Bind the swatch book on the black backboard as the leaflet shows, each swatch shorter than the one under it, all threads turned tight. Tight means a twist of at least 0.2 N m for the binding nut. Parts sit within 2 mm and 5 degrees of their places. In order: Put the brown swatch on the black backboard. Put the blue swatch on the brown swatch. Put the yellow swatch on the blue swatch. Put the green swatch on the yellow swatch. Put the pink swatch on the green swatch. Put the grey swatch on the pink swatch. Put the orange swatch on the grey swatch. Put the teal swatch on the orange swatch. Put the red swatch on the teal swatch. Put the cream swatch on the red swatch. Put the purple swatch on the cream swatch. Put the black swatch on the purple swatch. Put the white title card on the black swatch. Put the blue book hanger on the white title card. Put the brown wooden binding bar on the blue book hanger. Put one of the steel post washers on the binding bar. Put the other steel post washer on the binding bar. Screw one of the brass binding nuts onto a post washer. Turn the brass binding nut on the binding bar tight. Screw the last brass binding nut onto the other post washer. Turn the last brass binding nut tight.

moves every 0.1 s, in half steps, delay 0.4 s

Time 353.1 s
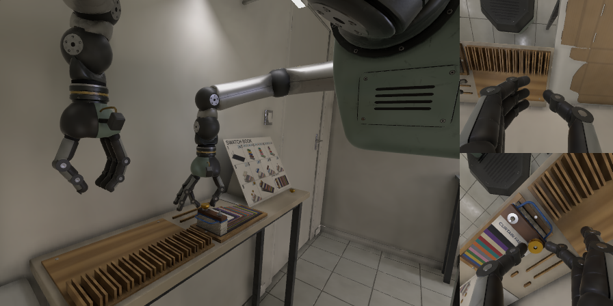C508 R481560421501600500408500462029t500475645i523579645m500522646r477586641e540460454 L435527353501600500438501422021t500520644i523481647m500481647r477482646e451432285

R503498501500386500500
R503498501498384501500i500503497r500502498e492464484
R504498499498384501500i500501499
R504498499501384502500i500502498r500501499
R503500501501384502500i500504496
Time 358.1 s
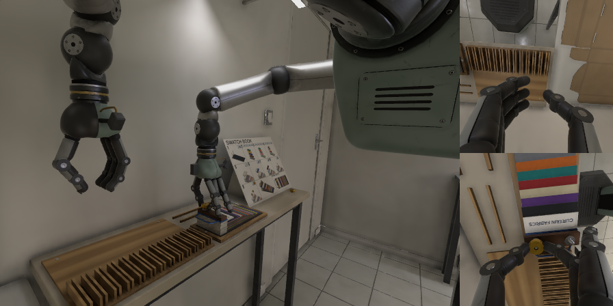C508 R481561422500600500570500428019t500481644i523584643m500517646r477577645e540459454 L435527353501600500438501422021t500520644i523481647m500481647r477482646e451432285

R503498498500592500500
R503496498500590500500
R503496501499590498500
R503498501500592500500
R504498499500592500500
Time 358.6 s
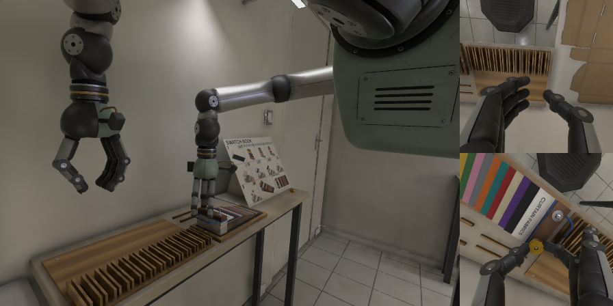C508 R481561422500600500490500400019t500481644i523584643m500517646r477577645e542467455 L435527353501600500438501422021t500520644i523481647m500481647r477482646e451432285

R504496499500592500500
R503496501500590500500
R502498499500590500500
R503496501500590500500
R503496498500586500500
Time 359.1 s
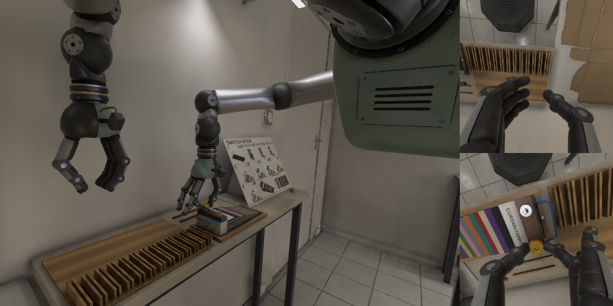C508 R481561422500600499418499443019t500481644i523584643m500517646r477577645e543473455 L435527353501600500438501422021t500520644i523481647m500481647r477482646e451432285

R502498499500556500500
R502496499500522500500
R503496501
hold
Rt500518493m500472487e494486499
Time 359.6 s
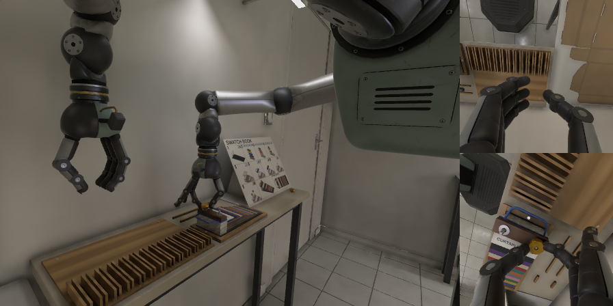C508 R481561422499600500403499523019t500481644i523584643m500517646r477577645e544476455 L435527353501600500438501422021t500520644i523481647m500481647r477482646e451432285

R503496501499498498500t500507498i500502499m500489496
R503496501501496497500t500499500i500501500m500500501e491486494
R504498499501496497500m500501500e491484494
R504496499500496500500t500501500m500499500e491480497
R503478501500494500500t500501499i500499500m500499499e493466500
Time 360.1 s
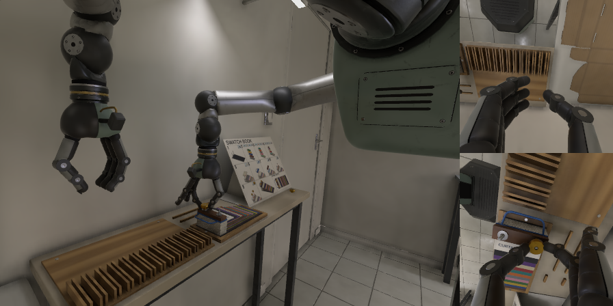C508 R481561422499600500405499533019t500481644i523584643m500517646r477577645e544475455 L435527353501600500438501422021t500520644i523481647m500481647r477482646e451432285

R503460501t500499499i500503498m500501499r500505498e497460502
R504466499500498500500t500495499m500505499r500506497e496468501
R506486501500498500500t500493500i500511493m500508500r500515492
Rt500494501i500512492r500516490
Rt500496501i500513490r500516490
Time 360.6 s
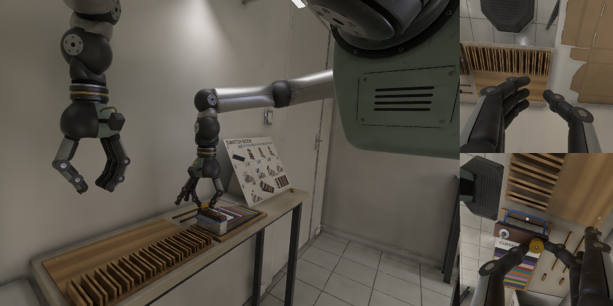C508 R481559422501600500404501529023t500479645i523584643m500520647r477577645e542469455 L435527353501600500438501422021t500520644i523481647m500481647r477482646e451432285

Rt500497501r500510493
Rt500493502i500502498m500506502r500506495
Rt500480505i500493505m500521505r500503498
Rt500463503i500483510m500532503r500504496
Rt500458499i500485509m500540499r500504496
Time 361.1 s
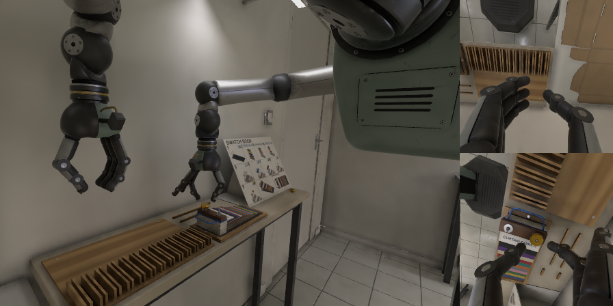C508 R481555422501600500404500527035t500473644i523596635m500526646r477595635e542465456 L435527353501600500438501422021t500520644i523481647m500481647r477482646e451432285

Rt500469497i500490505m500530496
Ri500498500
Rt500490497i500502498
Ri500504497
R502498499500496500500t500498498i500499498m500500499
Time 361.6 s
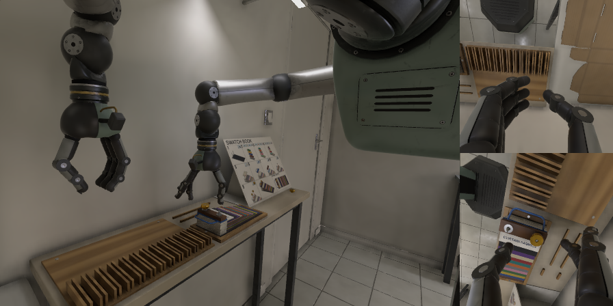C508 R481555422501600500404501527095t500444650i523581645m500556651r477601630e542465456 L435527353501600500438501422021t500520644i523481647m500481647r477482646e451432285

R502498499500468500500t500504499i500496498m500496500e493470493
R503498501498434501500t500508499i500492498m500492500e491450494
R502498503498418501500t500510499i500491498m500490500
R502498503500416500500t500510500i500491499m500489500
R501498504501416502500t500509500i500491500m500490500
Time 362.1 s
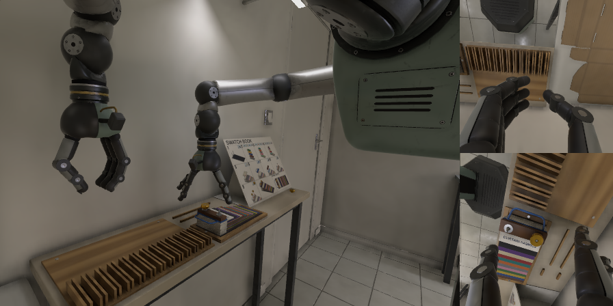C508 R481555422501600500403501526126t500425646i523574648m500573647r477602629e542465456 L435527353501600500438501422021t500520644i523481647m500481647r477482646e451432285

R499498503499416503500t500507500i500490500m500489500
R498498501498414501500t500506500i500489500m500489500e491476487
R497498499500414500500t500506500i500489500m500489500
R499498498500414500500t500507500i500489500m500489500
R498498497500416500500t500508500i500489500m500489500
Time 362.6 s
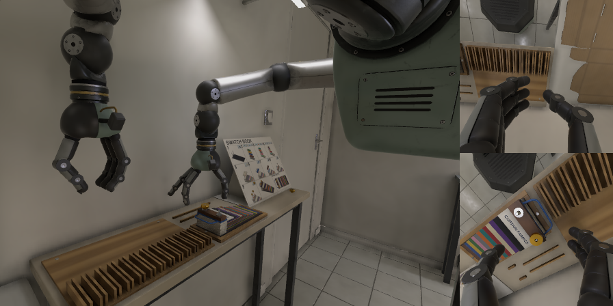C508 R481555422501600500410501456104t500438645i523560647m500559647r477602629e540456454 L435527353501600500438501422021t500520644i523481647m500481647r477482646e451432285

R501498497499414503500t500509500i500488500m500489500e489478483
R502498496498414501500t500509500i500488500m500488500
R504498495500414500500t500509500i500488500m500488500
R504500495501416502500t500510500i500488500m500488500
R504498495499416503500t500509500i500495500m500494500e493474483
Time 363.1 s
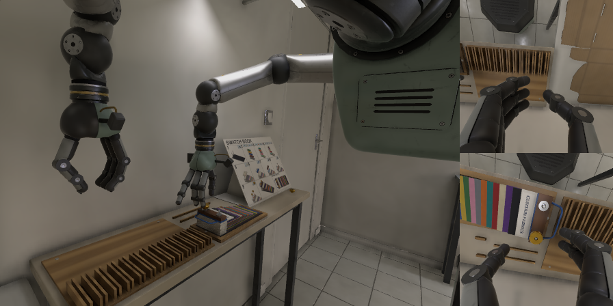C508 R479555422501600500470501404079t500446645i523544647m500543647r477602629e538450451 L435527353501600500438501422021t500520644i523481647m500481647r477482646e451433285

R507498496498414501500t500510500i500494500m500494500
R507496496500416500500t500510500i500496500
R507498496500416500500t500511500
R509500496500416500500t500505499e497492492
R507498500498416501500t500506498i500494498m500495498r500499501e501494497
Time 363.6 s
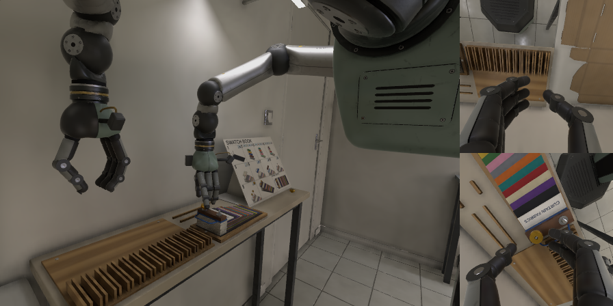C508 R479555421500600501549501413051t500458646i523528647m500527647r477602629e537442448 L435527353501600500438501422021t500520644i523481647m500481647r477482646e451432285

R507498500498416501500t500502500i500499500m500500499r500501500e501500502
R509498499499414503500t500505500e501506504
R510498501501416502500t500505499i500498499m500497499r500499501e501500502
R508498502500416500500t500512497i500491498m500491498r500494505e500502500
R506498501500416500500t500502500i500502500m500501501r500499500e500502500
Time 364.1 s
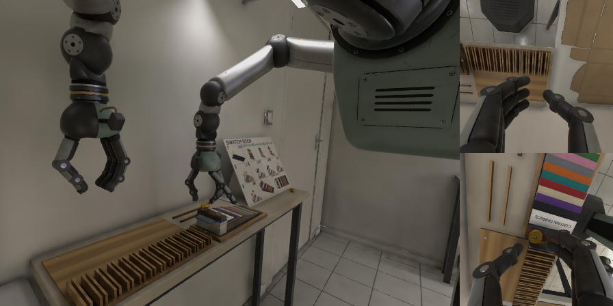C508 R481555420500600500597500475036t500469645i523523647m500523647r477602629e536438445 L435527353501600500438501422021t500520644i523481647m500481647r477482646e451432285

R507498503498414501500i500504501r500501499e501500502
R508498504498414501500e502506506
R506498506500416500500e499506503
R506500506501416502500e501502502
R506500506501416502500e501502502
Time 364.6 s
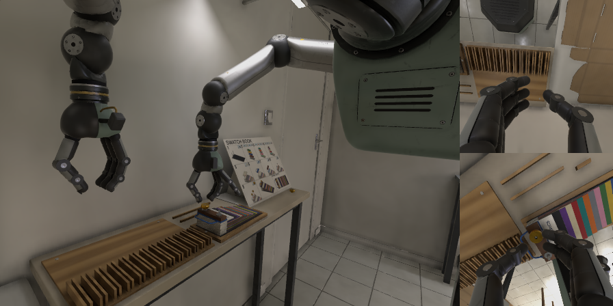C508 R482555420500600500585500553022t500478643i523518645m500518645r477599632e537437446 L435527353501600500438501422021t500520644i523481647m500481647r477482646e451432285

R503504505500414500500e502510506
R503510505498418501500
R505514504500448500500
R503512501500480500500
R502514499
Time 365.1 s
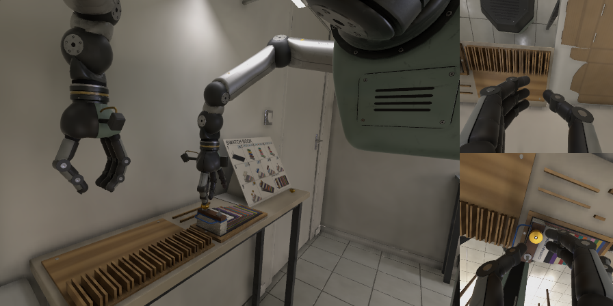C508 R483555421500600500520500598031t500475645i523523646m500523647r477602629e538437447 L435527353501600500438501422021t500520644i523481647m500481647r477482646e451432285

R502514499
hold
R503500501
hold
hold
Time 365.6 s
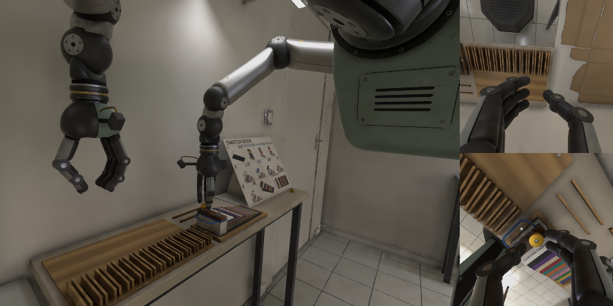C508 R483559422500600500480500598031t500475645i523523646m500523647r477602629e537439446 L435527353501600500438501422021t500520644i523481647m500481647r477482646e451432285

R503502501t500503500i500497500m500497500
R501504502t500506500i500494500m500493500
R503504501t500509500i500490500m500490500
Rt500508500i500492500m500493500
Rt500506498i500496498m500495498r500499501
Rt500513494i500492496m500488495r500495504
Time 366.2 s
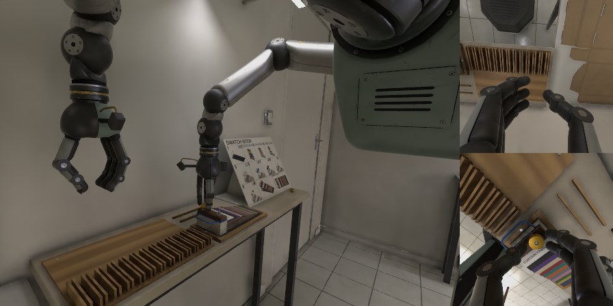C508 R483560422500600500480500598030t500475645i523523646m500523647r477602629e537440446 L435527353501600500438501422021t500520644i523481647m500481647r477482646e451432285

Rt500521489i500486493m500481491r500494505
Rr500494505
R500496500501504502500t500521490i500487495m500480492r500494505
R500496500501520502500r500493505
R501496497500538500500r500493505
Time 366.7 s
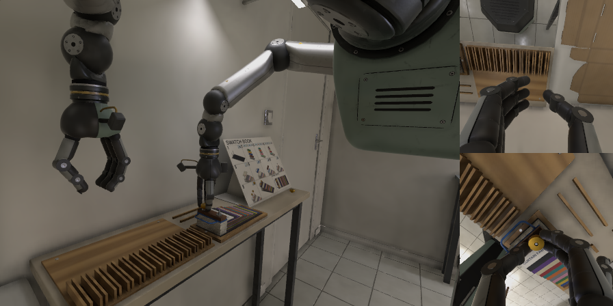C508 R483561422500600500480500598017t500482645i523514645m500517647r477601630e536441446 L435527353501600500438501422021t500520644i523481647m500481647r477482646e451432285

R501496497500546500500r500493504
R501496497500550500500r500493504
R501496497500550500500r500493504
R499496498500550500500r500493504
R499496498501548502500r500493503
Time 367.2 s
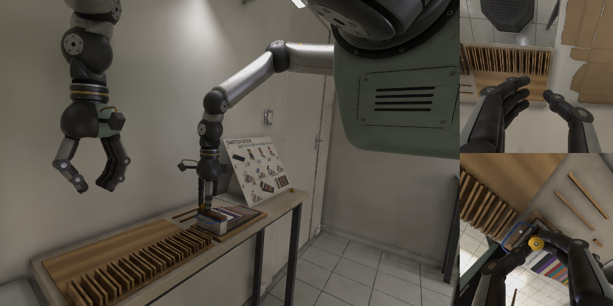C508 R483561422500600500494500600015t500484643i523512645m500516646r477591638e537442447 L435527353501600500438501422021t500520644i523481647m500481647r477482646e451432285

R501496497501548502500
R501496497500550500500
R499496498500550500500
R499496498500548500500
R499496498500548500500
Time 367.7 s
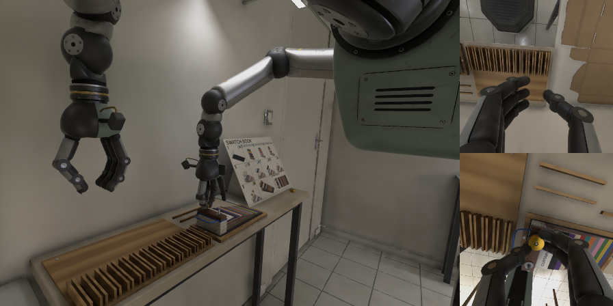C508 R483561421500600500539500592015t500484643i523512645m500516646r477581644e537446449 L435527353501600500438501422021t500520644i523481647m500481647r477482646e451432285

R499496498501550502500
R499496498501548502500
R500496500500548500500
R498496501498548501500t500515494i500491497m500484493r500498501
R498496501500548500500m500483493r500499501
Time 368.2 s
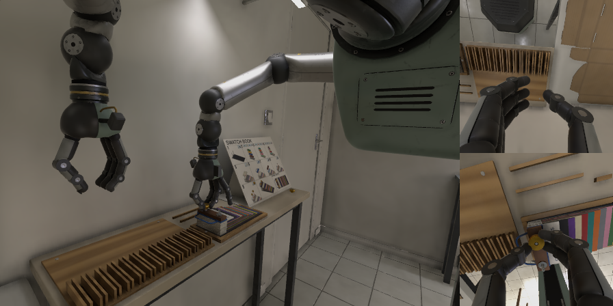C508 R482561420501600500576499565014t500484643i523512645m500516646r477578644e538451450 L435527353501600500438501422021t500520644i523481647m500481647r477482646e451432285

R498496501500548500500t500518492i500489496m500481492
R498496501500548500500t500520490i500487494m500480491
R498496501501548502500
R498496501501548502500
R498496501500548500500t500520491i500487495
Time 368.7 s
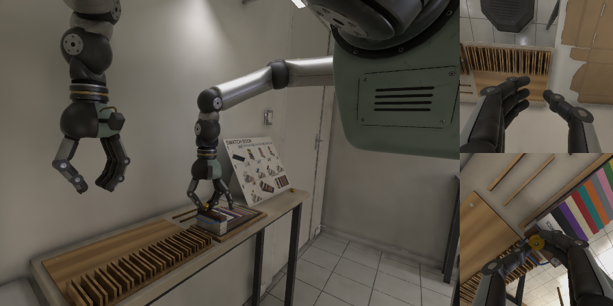C508 R481561419500600500597500524015t500484644i523513645m500516646r477578645e538455452 L435527353501600500438501422021t500520644i523481647m500481647r477482646e451432285

R499496503500550500500
R499496503500550500500
R499496503500548500500
R501496502500548500500
R501496502501548502500t500514494i500490496m500484493r500499500
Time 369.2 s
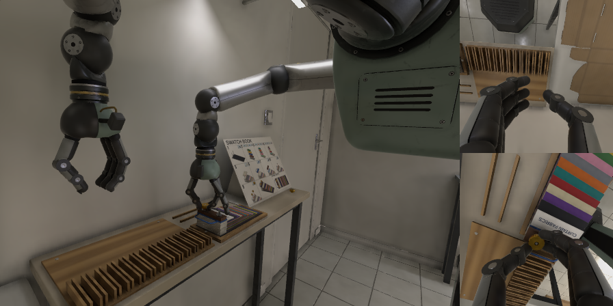C508 R480561419500600500598500478014t500484643i523513645m500516646r477577645e539459452 L435527353501600500438501422021t500520644i523481647m500481647r477482646e451432285

R501498502500548500500t500513495i500492497m500485494
R499498503500548500500
R499496503500548500500r500501500
R502498503502548499500
R502498503502548499500t500515493i500488495
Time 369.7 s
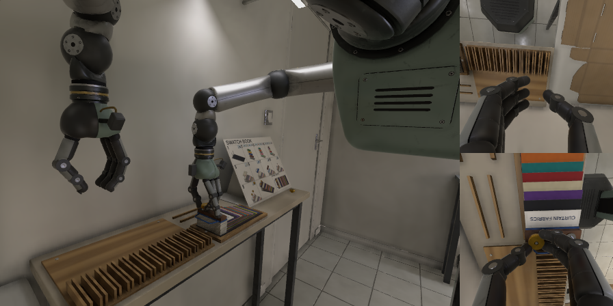C508 R479561420500600500577500437014t500484644i523513645m500516646r477577645e539463453 L435527353501600500438501422021t500520644i523481647m500481647r477482646e451432285

R503498505500548500500t500517492i500486495m500485494
R503498505500546500500t500520490i500484493m500484493
R504498502500534500500
R506496501501522502500
R504496502501518502500
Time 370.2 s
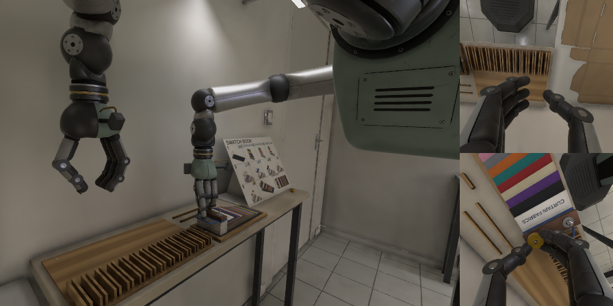C508 R479561420501600500541500409011t500485644i523514646m500513645r477578645e539466452 L435527353501600500438501422021t500520644i523481647m500481647r477482646e451432285

R504498502500516500500
R504498502500516500500
R504496502500516500500
R504496502500516500500
R503498501500516500500
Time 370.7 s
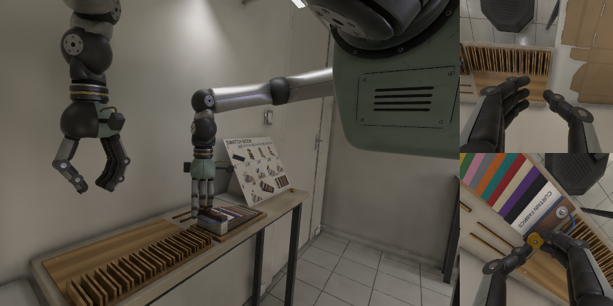C508 R479561421500600500512500401010t500485644i523514646m500512645r477578645e540469453 L435527353501600500438501422021t500520644i523481647m500481647r477482646e451432285

R503498501500518500500
R504498499500498500500
R504498499m500486494
hold
hold
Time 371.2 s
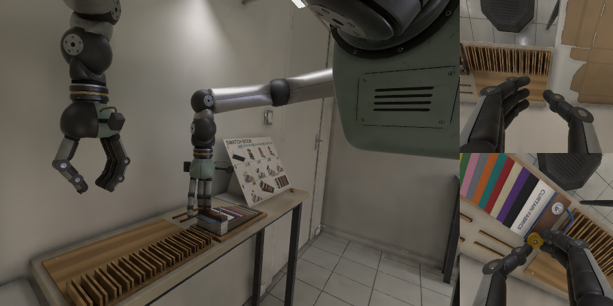C508 R479561422501600500498500400009t500485644i523514646m500512645r477578645e540470453 L435527353501600500438501422021t500520644i523481647m500481647r477482646e451432285

hold
R504498499501498502500t500515493i500487495m500489496
R504498499499496503500t500506498i500495499m500496499e498488501
R503498501499496503500t500499500i500501500m500501500e498480501
R504498502500496500500e499486498
R503498501500496500500t500499500e498490497
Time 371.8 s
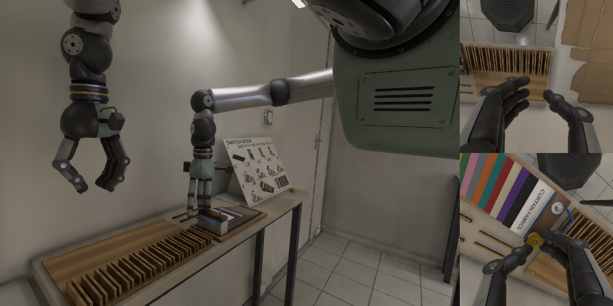C508 R479561421501600500499500400009t500485643i523514646m500512645r477578645e540470453 L435527353501600500438501422021t500520644i523481647m500481647r477482646e451432285

R503498501500496500500i500500499m500500499e498486497
R506494501500496500500t500498500i500501500m500502500e496486498
R510492501500488500500t500493500i500506500m500508500r500507496e500478500
R511494498500452500500t500490500i500507500m500510501r500514492e494456494 Le499498506
R511496495501414502500t500490500m500510500r500514492e490456492
